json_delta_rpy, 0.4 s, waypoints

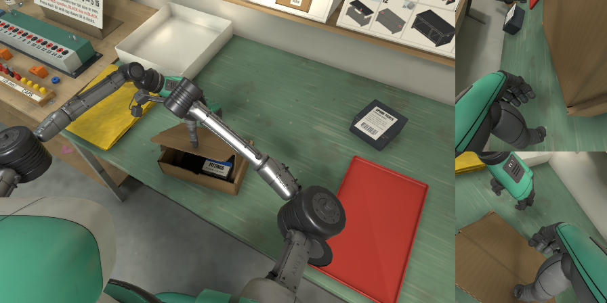R 534 -23 199, -14 0 -99, 99 0 -14, 68, tips 15 5 124, 21 88 126, 4 88 125, -13 89 122, -28 91 109. L 690 73 110, 34 -1 -94, -11 99 -5, 50, tips 15 -15 124, 21 -79 125, 4 -80 125, -12 -80 121, -27 -82 109. Base. Camera 74 -237 838, 53 17 -83, 21 -98 -6

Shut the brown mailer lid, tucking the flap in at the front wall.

{"right": {"position": {"x": -0.3, "y": 0.5, "z": 0.3}, "thumb": {"thumb_x": 1.0, "thumb_y": 0.0, "thumb_z": 0.0}, "index": {"index_x": 0.0, "index_y": 0.1, "index_z": 0.0}, "middle": {"middle_x": 0.0, "middle_y": 0.2, "middle_z": 0.0}, "ring": {"ring_x": 0.0, "ring_y": -0.5, "ring_z": -0.1}, "little": {"little_x": 0.2, "little_y": -0.8, "little_z": 0.0}}, "left": {"position": {"x": -5.5, "y": -12.0, "z": -43.3}, "rotation": {"roll": 1.1, "pitch": 0.0, "yaw": -0.7}, "thumb": {"thumb_x": 0.1, "thumb_y": 0.0, "thumb_z": 0.0}, "ring": {"ring_x": 0.0, "ring_y": -0.2, "ring_z": 0.0}, "little": {"little_x": 0.1, "little_y": 0.8, "little_z": -0.1}}, "base": {"forward": 0.1, "left": 0.0, "turn_left": 0.0}}
